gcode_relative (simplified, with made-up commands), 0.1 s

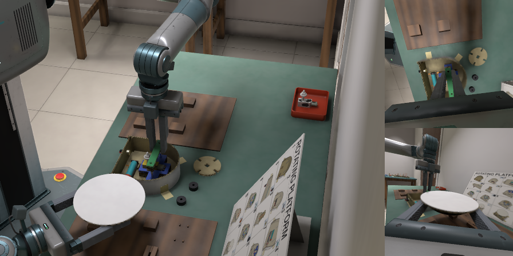R 657 -204 97, 31 95 0, 95 -31 0, 114. L 594 36 70, 0 0 -100, 91 41 0, 17. Base. Camera 1410 -852 1093, -48 61 -63, 79 61 -2

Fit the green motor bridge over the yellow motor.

T1 G91 G1 X0.0 Y0.0 Z0.0 A0.0 B0.0 C0.0 S111.6
T2 G91 G1 X0.0 Y0.0 Z-1.2 A0.0 B0.0 C0.0 S16.1
